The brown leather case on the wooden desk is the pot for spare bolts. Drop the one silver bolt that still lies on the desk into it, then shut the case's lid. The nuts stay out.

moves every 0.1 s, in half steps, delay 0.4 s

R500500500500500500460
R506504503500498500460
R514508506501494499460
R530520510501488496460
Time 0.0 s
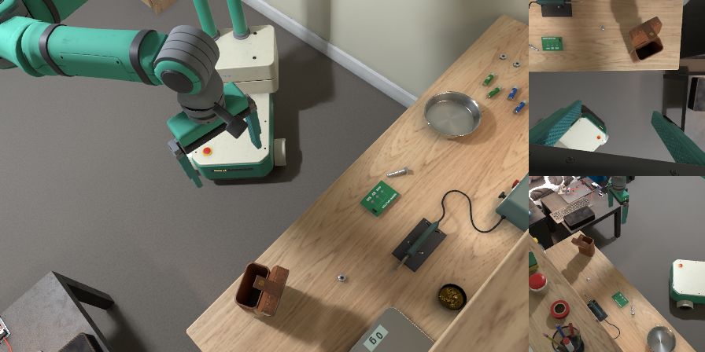C563 R457682345499600496418497443128e369623385

R547532515501484493460
R567544521501478490469
R579552525501472487500
R585558528500468486500
R586558529500468486500
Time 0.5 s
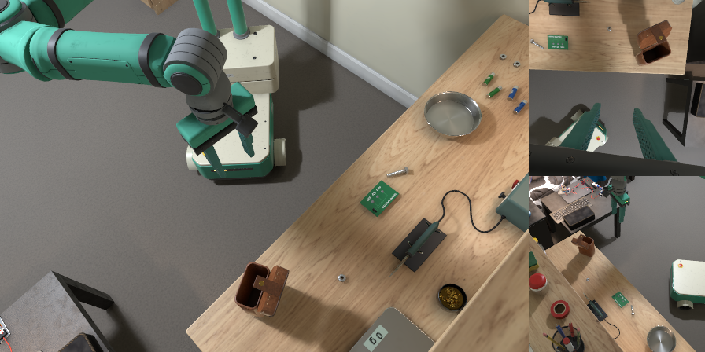C563 R463686347502600497423500436048e371626383

R586558529500470486500
R586556527499470484500
R585556528497470486500
R585558528497470486500
R586558529496470484500
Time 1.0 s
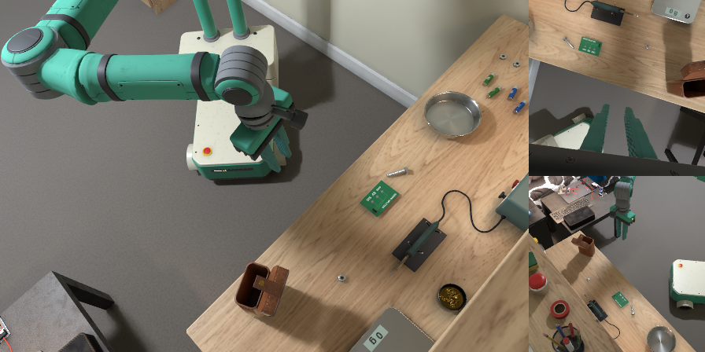C563 R487702354515599501445509417028e382640377

R586556529494470483500
R586556527494470483500e545560497
R586556527493470484500e548560500
R585558528493472484500
R584558527491472483500
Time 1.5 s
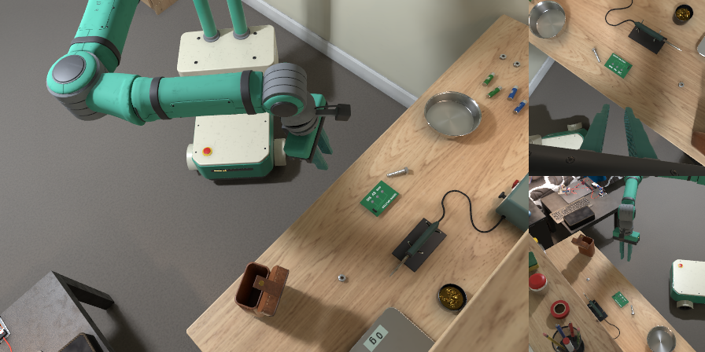C563 R511718363527596504473511404028e395654374

R581558527491474483500
R578560524491476486500
R565558522493480487500
R557554520494484489500
R548552514494488492500
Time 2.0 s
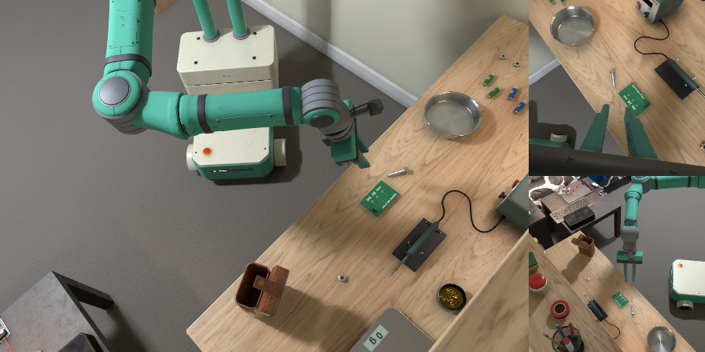C563 R534734370539592507502507400028e410669375

R542554511494492494500
R530548510499496496500
R516532504
R503518494
R499506496
